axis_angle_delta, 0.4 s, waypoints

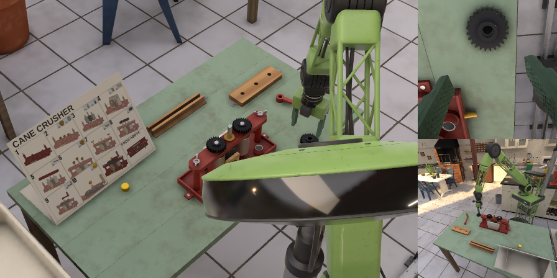R 764 -102 94, 0 0 -100, -67 -74 0, 80. Base. Camera -494 407 1499, 66 -10 -74, -14 -99 1

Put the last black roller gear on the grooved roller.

position: 0.6 -1.7 -4.1; rotation: -0.43 -0.30 -0.85 0.9
base: 0.0 0.0 0.0
